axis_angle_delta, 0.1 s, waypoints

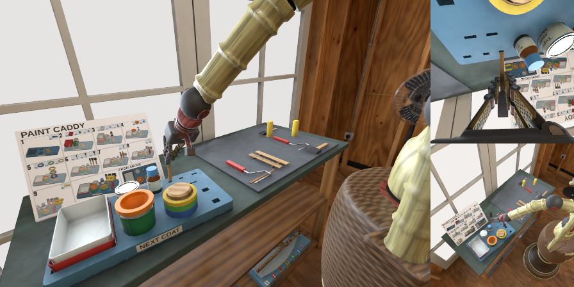R 502 512 978, 58 29 -76, -27 95 16, 11. Base. Camera -153 516 1278, 89 -24 -38, -27 -96 -4

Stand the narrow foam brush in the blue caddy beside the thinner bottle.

position: 0.2 0.1 -0.2; rotation: 0.57 -0.58 0.58 0.5; gripper: 0.0
